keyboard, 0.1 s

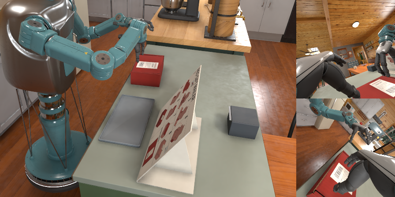R -24 600 1295, 2 100 3, 14 -3 99, 72, tips 15 3 125, 21 90 126, 4 90 125. L 0 553 1493, 43 55 -71, -69 71 14, 91, tips 15 6 124, 21 -100 126, 4 -100 125. Base. Camera 739, 2 56 83, 100 -4 0

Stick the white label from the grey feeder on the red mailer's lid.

R> a8 r9 s22 z24 thumb 0 -3 0 index 0 3 0 middle 0 4 0 L> z5
